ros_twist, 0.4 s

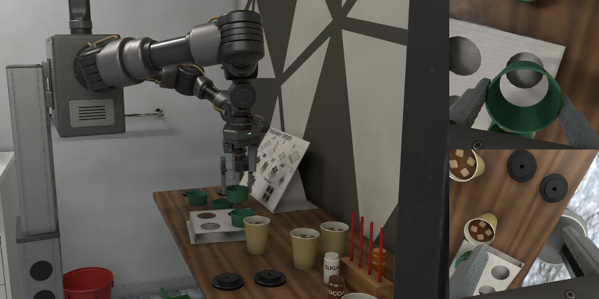R 415 -331 287, 0 0 -100, -85 -53 0, 93. L 548 17 126, 0 0 -100, 97 -23 0, 80. Base. Camera -119 -1550 614, 36 91 -20, 93 -37 -1

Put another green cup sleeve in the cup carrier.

right_twist: {linear: {x: 0.000, y: 0.000, z: 0.000}, angular: {x: 0.00, y: 0.00, z: 0.00}}
right_gripper: {position: 0.093}
left_twist: {linear: {x: 0.001, y: 0.000, z: -0.012}, angular: {x: 0.00, y: 0.00, z: 0.00}}
left_gripper: {position: 0.072}
cmd_vel: {linear: {x: 0.000, y: 0.000}, angular: {z: 0.000}}
